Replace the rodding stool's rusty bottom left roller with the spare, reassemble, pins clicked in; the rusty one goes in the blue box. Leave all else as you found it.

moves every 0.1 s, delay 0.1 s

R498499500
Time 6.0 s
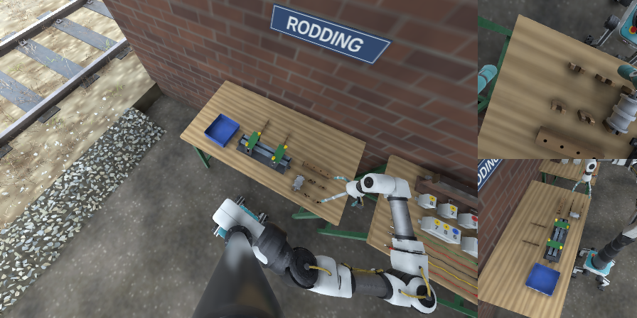C569 R644735284500600500421500561175t500404700i583548700m417548700e641664195

R492498502500498500500t500506500i495497500m505497500
R481496505500496500500t500512500i490494500m510494500
R466494511500492501500t500512500i490494500m510494500
R452492516501489501500t500511500i491495500m509495500
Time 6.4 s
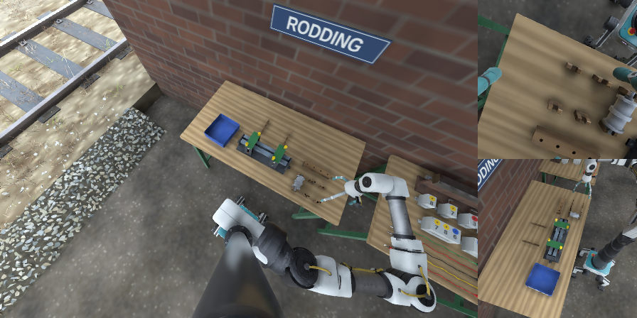C569 R639735286500600500419500558157t500415700i574542700m426542700e641664197

R442491519501487501500t500511500i490495500m510495500
R436490520501485501500t500511500i490495500m510495500
R434490521500485502500t500511500i491495500m509495500
R433490522500484502500t500511500i491494500m509494500
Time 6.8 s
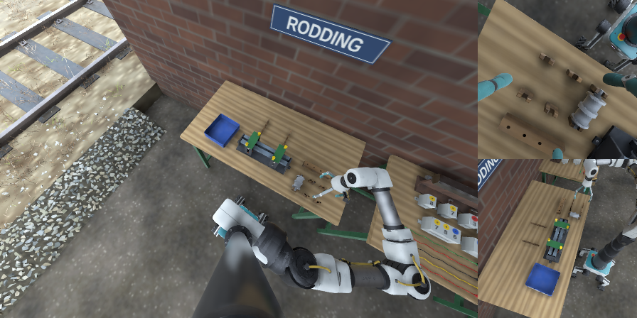C569 R620732292498600501410498544131t500429700i562536700m438536700e642666206

R434490522500485502500t500511500i491494500m509494500e501503540
R433490521501484502500t500511500i491494500m510494500
R435491520501485502500t500511500i490495500m510495500
R437491520501485502500t500511500i490495500m510494500
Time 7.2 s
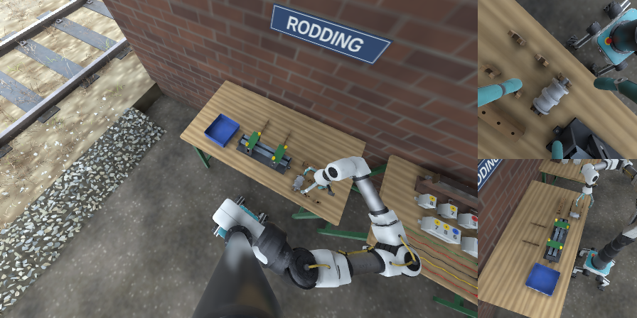C569 R598729299496600501404496527103t500443700i551529700m450529700e642668222

R445492517500487502500t500511500i490494500m510494500
R455493514500490502500t500512500i490494500m510494500
R469495509500493502500t500512500i490494500m510494500
R483497504t500512500i490494500m510494500
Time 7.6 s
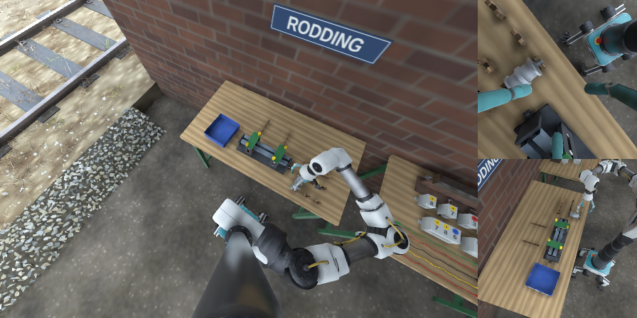C569 R582727304494600500401494514070t500460700i537521700m464521700e640669235

Rt500512500i489494500m511494500
Rt500506500i491495500m509495500
Rt500504500i495497500m505497500
Rt500505499i494497499m506497499
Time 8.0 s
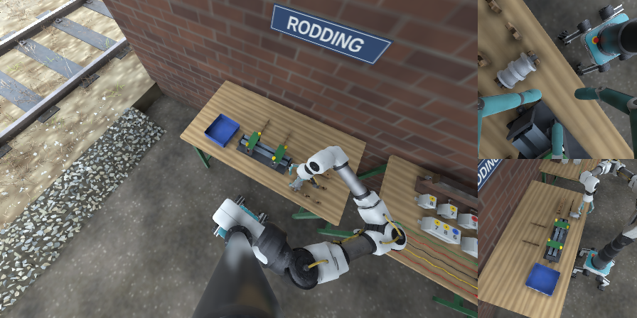C569 R581727304494600500401494513050t500469700i527516700m473516700e640669236

Rt500501500i499499500m501499500
hold
R497498500t500498500
hold
hold
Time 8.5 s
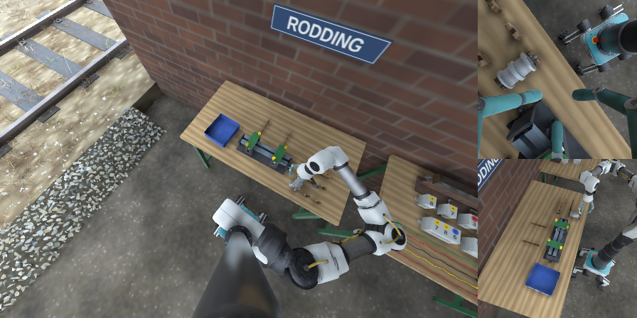C569 R581727305493600500401493513047t500470699i526515700m474514700e640669236

hold
hold
B500501500
B501507502
B503517504
